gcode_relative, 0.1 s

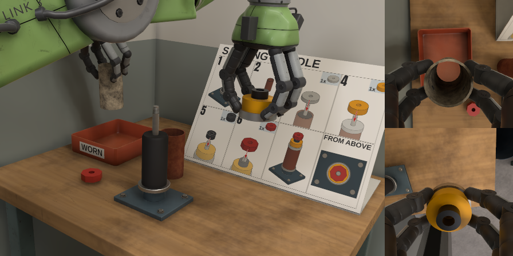R 542 -339 1094, 0 0 -100, -29 -96 0, 36, tips 19 -25 145, 18 27 146, -18 25 145, -18 -26 146. L 728 72 1063, 33 -6 -94, -19 -98 0, 36, tips 19 25 146, 18 -26 146, -18 -27 146, -18 26 145. Camera -69 -513 1268, 86 40 -32, 43 -90 5

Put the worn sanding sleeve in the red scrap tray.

T1 G91 G1 X0.0 Y0.0 Z0.0 A0.0 B0.0 C0.0 S21.4
T2 G91 G1 X0.9 Y0.9 Z-13.4 A0.0 B0.0 C0.0 S20.2
